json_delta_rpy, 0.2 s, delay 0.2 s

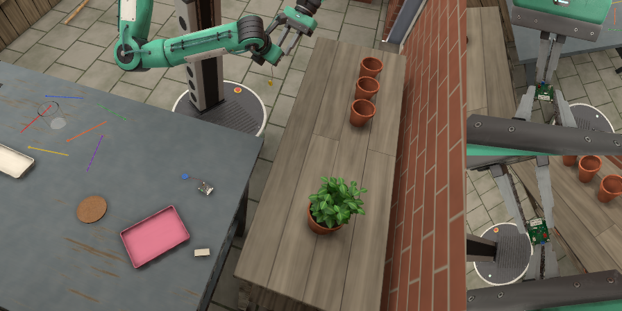R 470 -72 201, -9 59 -80, 99 15 0, 3. L 459 -28 220, 12 -69 -72, -98 -18 0, 29. Camera 1060 -678 902, -44 33 -84, 59 80 0

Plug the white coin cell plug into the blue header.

{"right": {"position": {"x": 1.2, "y": -6.1, "z": -4.6}, "grip": 0.00}, "left": {"grip": 0.17}}
